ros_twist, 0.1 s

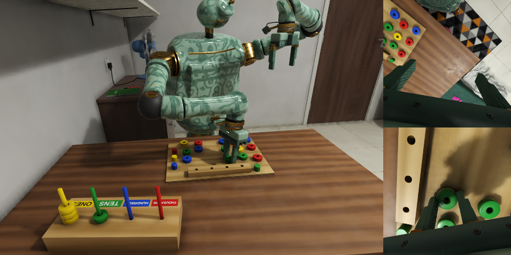R 447 -144 26, 0 -12 -99, -100 1 0, 35. L 381 167 326, 0 0 -100, 0 100 0, 110. Camera 996 -588 477, -81 42 -42, 48 87 -5

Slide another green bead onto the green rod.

right_twist: {linear: {x: 0.000, y: 0.000, z: 0.000}, angular: {x: 0.00, y: -0.01, z: 0.03}}
right_gripper: {position: 0.000}
left_twist: {linear: {x: 0.000, y: 0.000, z: 0.000}, angular: {x: 0.00, y: 0.00, z: 0.00}}
left_gripper: {position: 0.110}
